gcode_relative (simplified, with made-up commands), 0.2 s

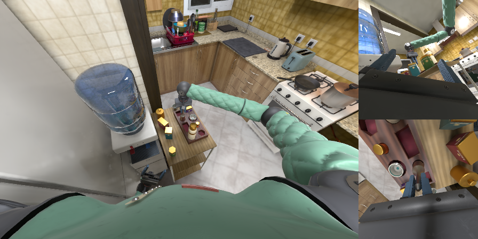R 697 -75 145, 0 0 -100, -12 99 0, 16. L 328 128 16, 41 -54 73, -18 -84 -52, 110. Base. Head -4 54. Camera 131 -7 831, 58 -4 -81, -7 -100 0

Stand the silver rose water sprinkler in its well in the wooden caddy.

T1 G91 G1 X0.0 Y0.1 Z-11.5 A0.0 B0.0 C0.0 S1.3
